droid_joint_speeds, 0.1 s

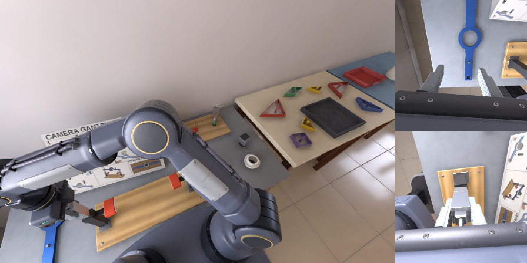R joints -51 62 25 66 -30 76 -9, 302 266 232, 0 0 -100, 100 -2 0, 27. L joints 22 15 -15 85 -13 69 -40, 389 503 261, 0 -1 -100, -12 -99 1, 62. Torso joints 501. Base. Camera 42 -28 759, 57 -26 -78, -41 -91 0

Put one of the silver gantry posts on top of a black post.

[0.01, 0.02, -0.02, 0.06, -0.01, -0.08, 0.02, 1.00, 0.00, 0.00, 0.00, 0.00, 0.00, 0.00, 0.00, 0.44, 0.000, 0.000, 0.000, 0.00]
